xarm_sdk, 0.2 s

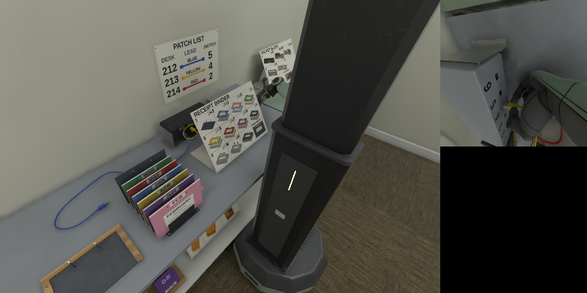R 193 567 867, -79 62 -2, 3 1 -100, 0, tips 21 41 128, 27 66 132, 8 55 75, -13 52 67. Base. Camera -701 -147 1552, 53 52 -67, 70 -72 0
arm.set_servo_cartesian([193.3, 567.3, 866.8, -90.9, -1.1, 51.8])
arm.set_gripper_position(2)
arm.move_thumb(20.8, 41.0, 128.1)
arm.move_index(26.6, 66.1, 131.8)
arm.move_middle(8.0, 54.7, 74.9)
arm.move_ring(-13.5, 52.3, 66.7)
base.move(0.0, 0.0, 0.0)

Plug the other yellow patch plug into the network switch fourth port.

arm.set_servo_cartesian([196.1, 569.0, 868.8, -95.3, 2.7, 56.8])
arm.set_gripper_position(0)
arm.move_thumb(23.7, 58.0, 120.6)
arm.move_index(27.8, 49.2, 121.3)
arm.move_middle(8.0, 53.7, 75.9)
arm.move_ring(-13.5, 52.3, 66.4)
base.move(0.1, 0.0, 0.0)
